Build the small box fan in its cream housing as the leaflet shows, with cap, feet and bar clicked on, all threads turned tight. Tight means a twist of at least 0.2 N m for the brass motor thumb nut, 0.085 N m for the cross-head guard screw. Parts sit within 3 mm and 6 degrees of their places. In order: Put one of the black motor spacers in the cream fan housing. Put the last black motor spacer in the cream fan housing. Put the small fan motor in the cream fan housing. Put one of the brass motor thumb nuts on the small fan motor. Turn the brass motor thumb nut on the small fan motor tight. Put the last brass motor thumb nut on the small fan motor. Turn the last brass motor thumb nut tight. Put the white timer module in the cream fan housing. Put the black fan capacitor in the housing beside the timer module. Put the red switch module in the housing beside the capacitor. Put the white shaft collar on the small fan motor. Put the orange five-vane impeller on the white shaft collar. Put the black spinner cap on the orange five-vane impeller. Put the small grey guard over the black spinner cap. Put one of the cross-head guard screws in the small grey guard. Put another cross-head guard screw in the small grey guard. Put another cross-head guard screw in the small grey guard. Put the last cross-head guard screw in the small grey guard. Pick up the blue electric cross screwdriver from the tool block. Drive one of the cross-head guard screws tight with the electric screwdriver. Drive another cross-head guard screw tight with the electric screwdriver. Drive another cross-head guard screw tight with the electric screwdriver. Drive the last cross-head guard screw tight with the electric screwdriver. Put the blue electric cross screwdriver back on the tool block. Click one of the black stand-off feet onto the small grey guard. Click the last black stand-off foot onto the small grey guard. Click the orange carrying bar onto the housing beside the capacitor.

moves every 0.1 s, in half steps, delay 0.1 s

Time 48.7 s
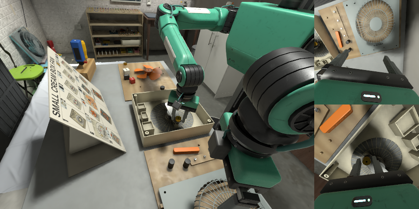C541 R531613356500600500401500510035e514535445 L535574282501600500486500401110e628532280

R501498504500382500500
R501498504500382500500e501504497
R501498502500382500500
R501498502500382500500
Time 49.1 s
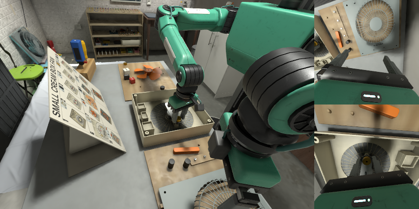C541 R531612356500600500427500432035e514536446 L536574282501600500486500401110e628533280

R501498502500382500500
R501498502500382500500
R501498502500382500500
R501498504500382500500
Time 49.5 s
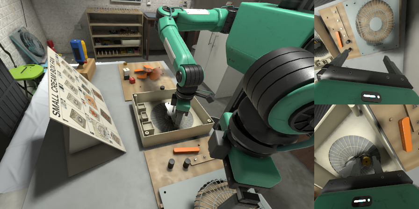C541 R531613356500600499502499400035e514537446 L535574282501600500486500401110e628533280

R501498504500382500500e501502497
R501498504500382500500
R501498502500384500500
R501498502502382499500
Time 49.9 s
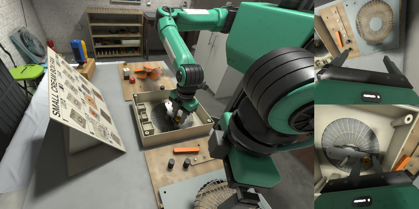C541 R531613356500600499576499435035e513537446 L535574282501600500486500401110e628532280

R501498502502388499500
R501498502500428500500
hold
R501498504500496500500
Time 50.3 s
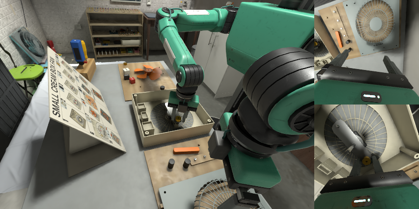C541 R531612356500600499598499482035e513538446 L535574282501600500486500401110e628532280

hold
hold
R501498502498548501484
R501498502498594501500
R501498504500616500500e500498496
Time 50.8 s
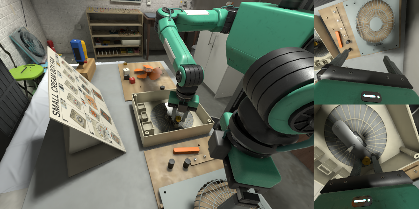C541 R531613356500600499592499462025e513538446 L535574282501600500486500401110e628532280

R501498504500618500500
R501498504500618500494
R501498502500618500500
R501498502500618500500e502498495
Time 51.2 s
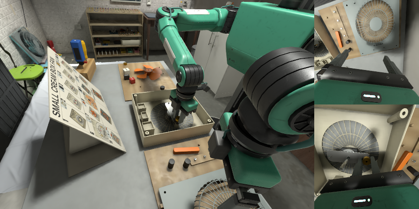C541 R531613356501600500533499406025e513537446 L535574282501600500486500401110e628532280

R501498502500618500500
R501498502500620500500
R501498502498618501500
R501498502500618500500e502494495 Le494504502
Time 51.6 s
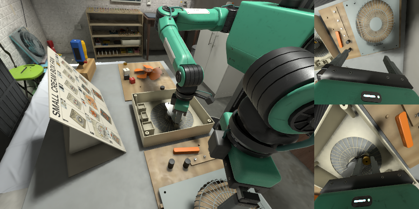C541 R531613356501600500451500413024e513537446 L536574282501600500486500401110e628532280

R501498502500618500500
R501498502501618502500
R501498502501618502500
R501498502499618503500
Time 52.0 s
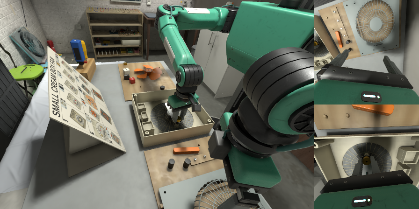C541 R531613356501600500402501479025e514535445 L535574282501600500486500401110e628532280

R501498502498618501500
R501498502498618501500e502494495
R501498502500620500500
R499498503500618500500
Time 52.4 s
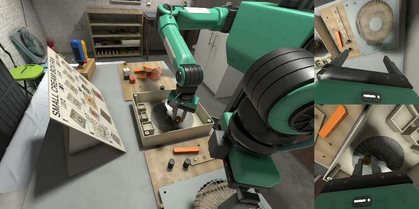C541 R531613356501600499419501559024e514534445 L535574282501600500486500401110e628533280

R499498503501618502500
R499498503501618502500
R499498503501618502500
R499498503500618500500e503488497
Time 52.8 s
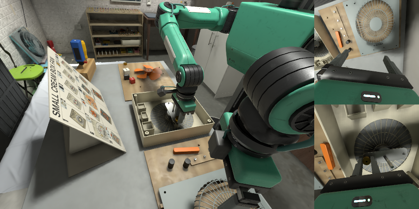C541 R531613356501600500490501600024e514533445 L536574282500600500486500401110e628533280

R500498504500620500500
R500498504501618502500
R500498504501604502511
R500498504500524500500
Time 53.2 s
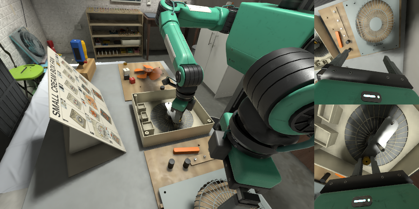C541 R531613356501600499568500574025e515530444 L535574282501600500486500401110e628533280

R501498504500438500500
R503498501500392500500
R503498501500382500500
R501498502500382500500
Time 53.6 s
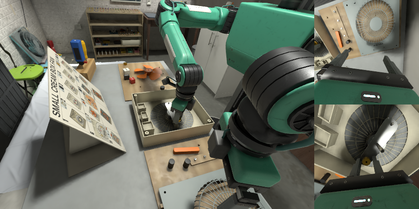C541 R531613356501600499533500594035e514532445 L535574282501600500486500401110e628533280

R501498502500382500500
R501498502500382500500
R501498504500382500500
R501498504500382500500
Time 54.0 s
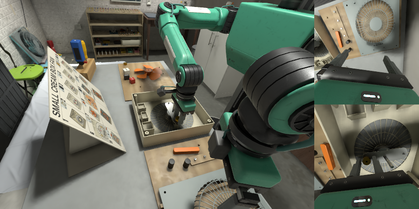C541 R531613356501600500451500587035e514534445 L535574282501600500486500401110e628533280

R501498502500382500500e501504497
R501498502500382500500
R501498502499382498500
R501498504499382498500
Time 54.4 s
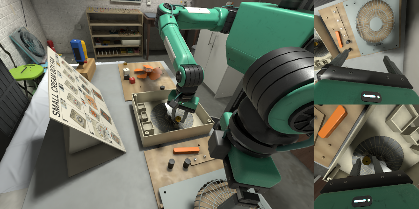C541 R531613356500600500402500521035e514535445 L535574282501600500486500401110e628533280

R501498502500382500500
R501498502500380500500
R501498502500382500500
R501498504499382498500
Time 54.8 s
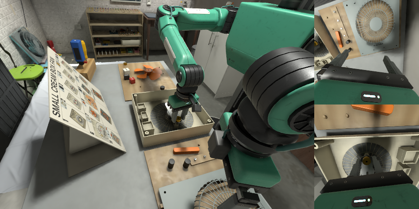C541 R531613356500600500420500440035e514536445 L535574282501600500486500401110e628533280

R501498504499382498500e500504500
R501498502500382500500
R501498502500382500500
R501498502500382500500
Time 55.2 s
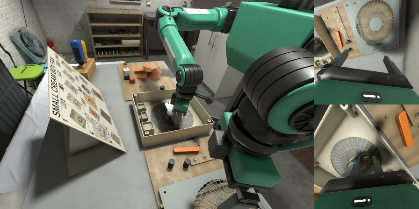C541 R531613356500600500491500400035e514537446 L535574282501600500486500401110e628532280

R501498502500382500500
R501498504500382500500
R501498504500382500500
R501498502500382500500
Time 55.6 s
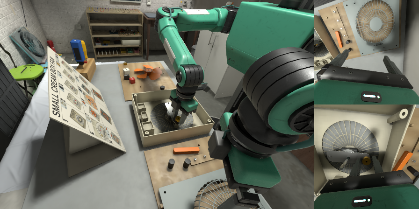C541 R531613356500600500569499427035e513538446 L535574282501600500486500401110e628532280

R501498502500390500500
R501498502500430500500
R501498504500472500500
hold
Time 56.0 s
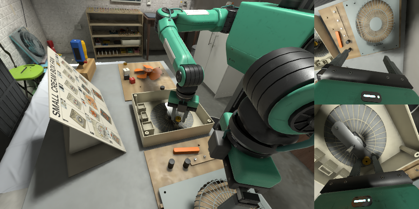C541 R531612356500600499598500481035e513538446 L535574282501600500486500401110e628532280

hold
R501498502500546500484e501496497
R500498500500594500500
R501498502500618500500
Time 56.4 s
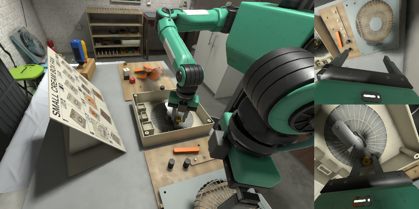C541 R531613356500600500592499462024e513538446 L535574282501600500486500401110e628533280

R501498502500618500500
R501498502498618501500
R501498502498618501496
R501498502500618500500e501496497
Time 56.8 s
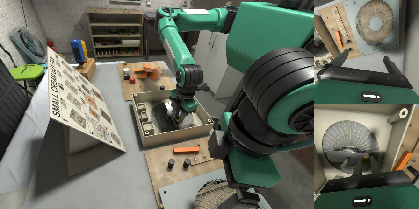C541 R531613356500600499533499406023e513537446 L535574282501600500486500401110e628533280

R501498502500618500500
R501498502500618500500
R501498502500614500500
R501498502500586500500
